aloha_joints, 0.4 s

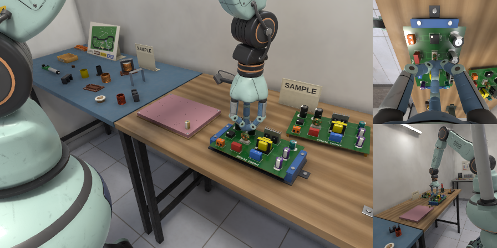R joints 10 34 109 3 30 6, 446 -87 84, 0 0 -100, 95 -32 0, 0, tips 0 -5 146, 5 4 146, -5 4 146. Torso joints 275. Base. Camera -7 -439 467, 49 67 -55, 78 -62 -6
[0.182, 0.586, 1.903, 0.049, 0.517, 0.097, 0.00, 0.000, -0.005, 0.146, 0.005, 0.004, 0.146, -0.005, 0.004, 0.146, 0.275, 0.000, 0.000, 0.000]

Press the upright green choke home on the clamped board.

[0.183, 0.594, 1.904, 0.053, 0.511, 0.092, 0.00, 0.000, -0.004, 0.145, 0.002, 0.003, 0.144, -0.004, 0.003, 0.145, 0.275, 0.000, 0.000, 0.000]
